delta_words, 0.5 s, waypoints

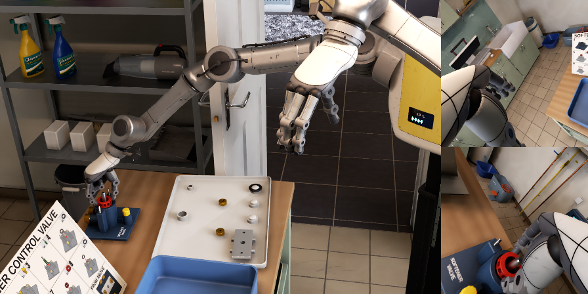R -404 1000 1461, 0 100 0, -92 0 -40, 24, tips 14 21 134, 17 75 135, 7 48 68, -11 46 61. L 122 470 866, 0 100 0, 70 0 71, 104, tips 9 10 133, 25 -112 135, 7 -113 135, -11 -113 131. Base. Camera 1096, -3 50 87, 100 5 0

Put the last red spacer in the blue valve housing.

R right 0 tipaway 0 open 7t499494500i500507500m500499500r500499500 L right 0 B500500500
